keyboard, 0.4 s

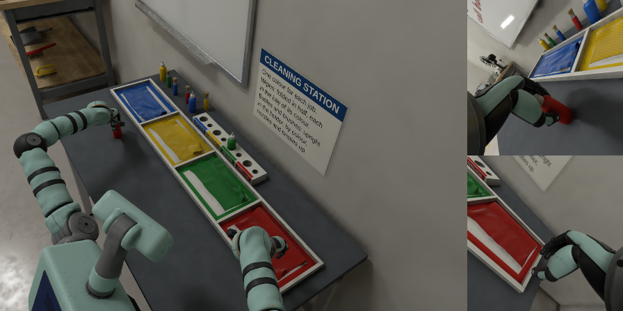R 165 914 569, 2 100 5, 81 -4 58, 27, tips 13 19 104, 18 59 105, 3 59 105. L -420 1009 1225, 0 98 17, 0 17 -98, 29, tips 13 -17 104, 18 -58 105, 4 -59 105. Base. Camera 1066, 5 68 73, 100 -7 0

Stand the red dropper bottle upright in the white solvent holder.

R> x1 L> r15 x15
